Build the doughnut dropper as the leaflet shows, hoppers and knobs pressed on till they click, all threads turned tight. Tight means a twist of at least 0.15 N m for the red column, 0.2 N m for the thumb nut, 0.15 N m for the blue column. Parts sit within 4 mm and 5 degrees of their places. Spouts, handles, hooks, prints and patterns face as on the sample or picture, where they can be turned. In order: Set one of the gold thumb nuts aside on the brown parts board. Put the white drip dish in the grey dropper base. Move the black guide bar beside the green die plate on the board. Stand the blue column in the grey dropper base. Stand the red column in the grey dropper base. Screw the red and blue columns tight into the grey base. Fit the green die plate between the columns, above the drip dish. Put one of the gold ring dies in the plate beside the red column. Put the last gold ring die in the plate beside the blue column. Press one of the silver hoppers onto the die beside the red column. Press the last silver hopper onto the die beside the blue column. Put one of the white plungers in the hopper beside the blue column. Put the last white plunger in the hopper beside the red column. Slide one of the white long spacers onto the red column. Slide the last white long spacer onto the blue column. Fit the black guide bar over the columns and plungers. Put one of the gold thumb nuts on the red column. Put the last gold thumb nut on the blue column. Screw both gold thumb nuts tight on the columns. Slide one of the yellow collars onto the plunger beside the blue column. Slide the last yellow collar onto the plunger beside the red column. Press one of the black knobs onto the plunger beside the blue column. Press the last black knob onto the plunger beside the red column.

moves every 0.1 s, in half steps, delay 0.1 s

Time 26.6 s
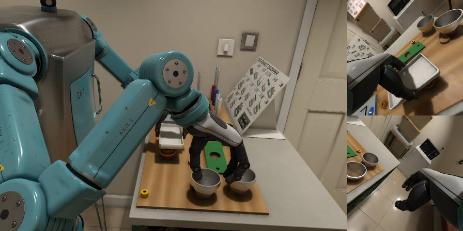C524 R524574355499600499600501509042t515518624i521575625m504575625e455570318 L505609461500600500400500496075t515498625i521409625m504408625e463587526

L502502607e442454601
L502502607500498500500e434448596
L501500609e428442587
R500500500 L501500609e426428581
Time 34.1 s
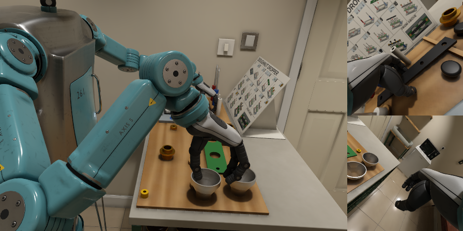C524 R524574355499600499600501509042t515518624i521575625m504575625e455570318 L548624556500600496400500503052t516486625i521420626m504419626e453569553

L500500500t500497500i500503500m500503500
Lt500495500i500505500m500505500
Li500505500m500505500
Lt500495500i500505500m500505500
Lt499495500i500506500m500506500
Lt499495500i500506500
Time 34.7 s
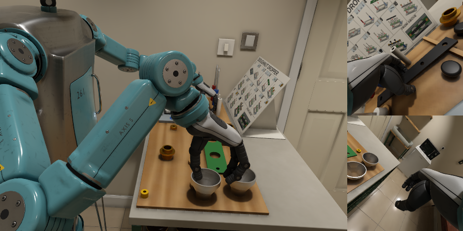C524 R524574355499600499600501509042t515518624i521575625m504575625e455570318 L548624556500600496400500503042t516482625i521425626m504425626e453569553

Lt500495500i500506500m500506500
Lt500495500i500506500m500506500
Lt500495500i500506500m500506500
Lt500499500i500502500m500501500
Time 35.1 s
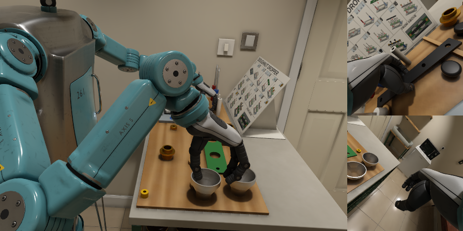C524 R524574355499600499600501509042t515518624i521575625m504575625e455570318 L548624556500600496400500503031t515477625i521431626m504431626e453569553

Lt501487497i500508498m500504498
Lt502474492i499515495m500507497
L500498500t503466487i499521492m500511495
L500488500
L500474500t504467487i500522492m501512496
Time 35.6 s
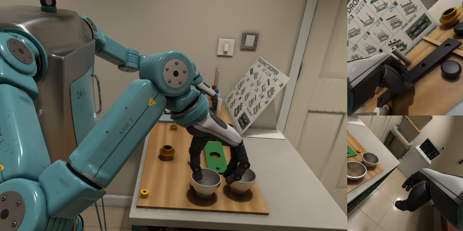C524 R524574355499600499600501509042t515518624i521575625m504575625e455570318 L548623556500600496400500503026t515474624i520433626m504433625e453568553

L499452494500498500500
L495434479
L484440451
L475460428
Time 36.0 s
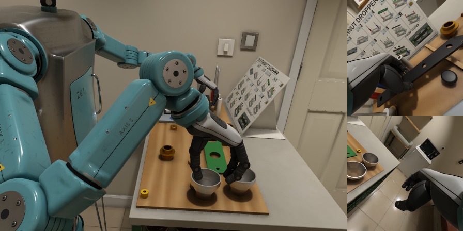C524 R524574355499600499600501509042t515518624i521575625m504575625e455570318 L547612553500600496400500502026t515474624i523434626m505432626e451566555

L470484411
L469500405
L469506403
L469506403500498500500
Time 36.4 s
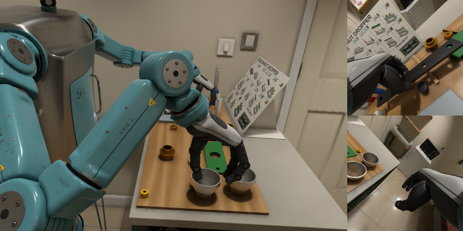C524 R524574355499600499600501509042t515518624i521575625m504575625e455570318 L540610531500600496400500502026t515474624i523434626m505432626e447567557

L469506403
L469506403
L469506403
L469506403
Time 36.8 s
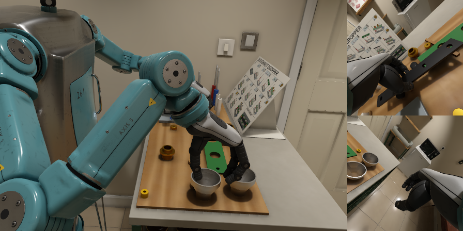C524 R524574355499600499600501509042t515518624i521575625m504575625e455570318 L534611513501600496400501501026t515474624i523434626m505432626e447571554

L467508403
L469506403500498502500e524532461
L469506403
L471506405
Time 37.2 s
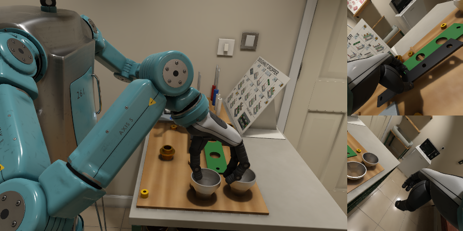C524 R524574355499600499600501509042t515518624i521575625m504575625e455570318 L526612489500600496400500500026t515474624i523434626m505432626e453580544

L474518422
L482530443
L490534468t505467487m500513495
L495528489
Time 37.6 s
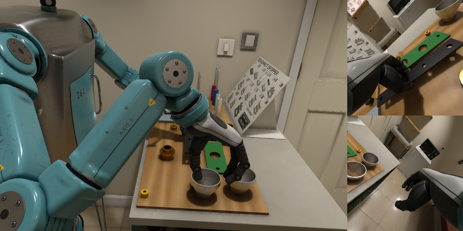C524 R524574355499600499600501509042t515518624i521575625m504575625e455570318 L522617477500600496400500500026t515474624i523434626m505432626e455586536

L498516500
hold
L500500500
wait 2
L500500500
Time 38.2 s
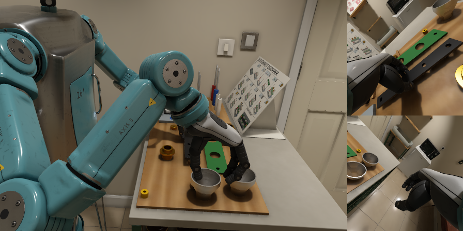C524 R524574355499600499600501509042t515518624i521575625m504575625e455570318 L522620476500600496400500500026t516474625i523434626m505433625e453587535

L500502500498500498500
L500504500
L500506500
L500508500
L500508500
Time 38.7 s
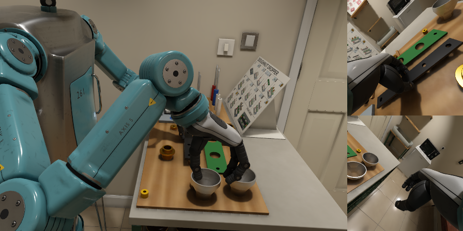C524 R524574355499600499600501509042t515518624i521575625m504575625e455570318 L522621476501600495400501500026t516474625i523434626m505433625e452588535

L500508500
L500508500
L500508500
L500506500
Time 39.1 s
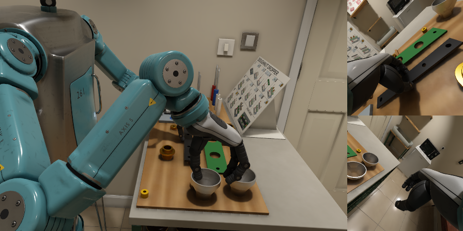C524 R524574355499600499600501509042t515518624i521575625m504575625e455570318 L522623476501600496400501500026t516474625i523434626m505433625e452588535

hold
hold
L500500500
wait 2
Lt502483496i498512497m500506498
L500498500t500499500i500501500m500501500
